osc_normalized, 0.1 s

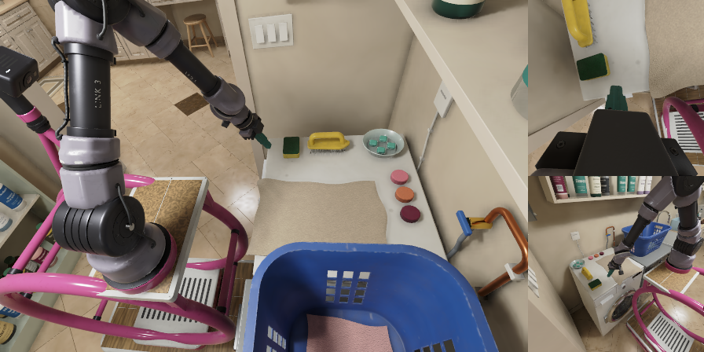R 508 360 970, 36 19 -91, -28 -91 -30, 0. Camera 653 -345 1639, -16 63 -76, 99 9 -13

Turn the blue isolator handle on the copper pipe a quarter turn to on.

[0.111, -0.090, 0.048, 0.083, -0.013, -0.046, 0.99]
